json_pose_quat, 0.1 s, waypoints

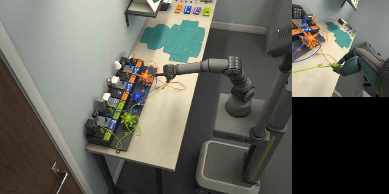R 478 -2 231, 9 0 -100, 0 -100 0, 2, tips 16 29 104, 13 50 106, 6 38 52. Base. Camera 197 1142 1491, 23 -60 -77, -96 -28 -7
{"arm": {"position": [0.478, -0.002, 0.231], "rotation": [0.001, -0.999, 0.000, -0.045], "gripper": 0.002, "thumb": [0.016, 0.029, 0.104], "index": [0.013, 0.050, 0.106], "middle": [0.006, 0.038, 0.052]}, "base": [0.000, 0.000, 0.000]}

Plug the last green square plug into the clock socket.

{"arm": {"position": [0.479, -0.002, 0.231], "rotation": [0.004, -0.999, -0.003, -0.043], "gripper": 0.000, "thumb": [0.016, 0.037, 0.102], "index": [0.014, 0.043, 0.103]}, "base": [0.021, 0.013, 0.000]}
